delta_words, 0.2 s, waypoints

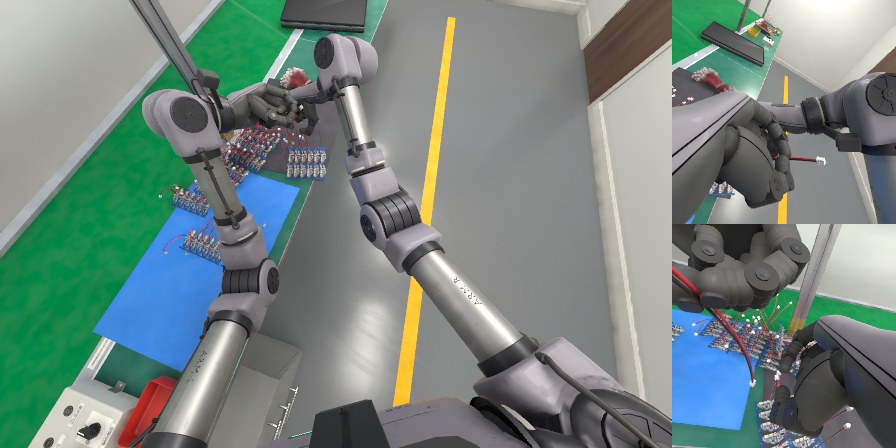R -105 469 448, -25 92 -30, -83 -5 55, 6, tips 16 32 108, 22 61 110, 5 44 74, -11 40 66, -27 37 60. L -82 361 388, 90 43 -5, 2 -15 -99, 0, tips 15 -40 107, 21 -49 109, 5 -45 64, -12 -42 57, -28 -40 52. Base. Camera 699, 0 93 36, 100 0 0

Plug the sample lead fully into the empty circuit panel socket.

R left 1 down 4 near 3 tipaway 1 cw 1t499500500i500500500m500500501r500500500l500500500 L up 1 away 1 tipaway 0t500497498i500503498m500500501r500501501l500500500 B500500500
